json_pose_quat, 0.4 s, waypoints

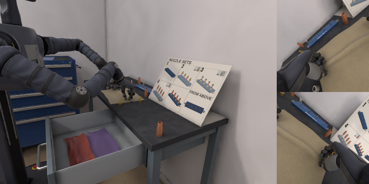R 575 102 816, 0 0 -100, 94 33 0, 8, tips 15 35 125, 23 62 125, 7 54 126, -10 41 66, -21 39 60. L 500 319 815, 0 0 -100, -95 -32 0, 13, tips 15 -33 125, 24 -70 125, 7 -52 126, -10 -40 66, -21 -39 59. Base. Camera 496 -831 1147, 15 94 -30, 99 -14 3
{"right": {"position": [0.575, 0.102, 0.816], "rotation": [0.002, 0.579, 0.815, 0.000], "gripper": 0.008, "thumb": [0.015, 0.035, 0.125], "index": [0.023, 0.062, 0.125], "middle": [0.007, 0.054, 0.126], "ring": [-0.010, 0.041, 0.066], "little": [-0.021, 0.039, 0.060]}, "left": {"position": [0.500, 0.319, 0.815], "rotation": [0.000, 0.813, -0.582, -0.002], "gripper": 0.013, "thumb": [0.015, -0.033, 0.125], "index": [0.024, -0.070, 0.125], "middle": [0.007, -0.052, 0.126], "ring": [-0.010, -0.040, 0.066], "little": [-0.021, -0.039, 0.059]}, "base": [0.000, 0.000, 0.000]}

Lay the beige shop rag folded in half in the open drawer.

{"right": {"position": [0.574, 0.102, 0.813], "rotation": [0.000, 0.579, 0.815, -0.003], "gripper": 0.001, "thumb": [0.015, 0.042, 0.124], "index": [0.023, 0.064, 0.125], "middle": [0.007, 0.054, 0.125], "ring": [-0.010, 0.041, 0.065]}, "left": {"position": [0.500, 0.320, 0.814], "gripper": 0.000, "thumb": [0.017, -0.054, 0.118], "index": [0.023, -0.062, 0.123], "middle": [0.005, -0.042, 0.121], "ring": [-0.010, -0.040, 0.063], "little": [-0.021, -0.039, 0.057]}}
